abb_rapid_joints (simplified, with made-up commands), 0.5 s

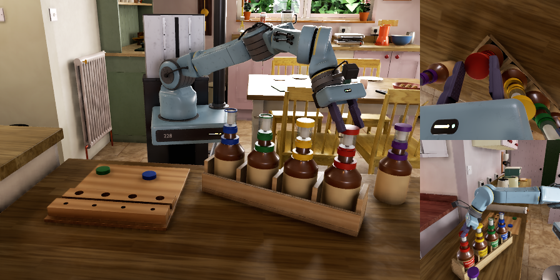R joints -46 68 -71 51 57 66 142, 781 314 233, 57 17 -81, 28 -96 -1, 39. Torso joints 468. Base. Camera 1453 -63 464, -93 13 -35, 13 99 1
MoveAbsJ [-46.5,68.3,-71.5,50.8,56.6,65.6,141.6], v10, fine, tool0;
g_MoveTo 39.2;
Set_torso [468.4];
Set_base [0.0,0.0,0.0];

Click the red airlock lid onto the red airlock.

MoveAbsJ [-45.6,68.5,-72.1,48.3,53.5,68.3,142.6], v20, fine, tool0;
g_MoveTo 54.2;
Set_base [-0.1,0.0,0.0];
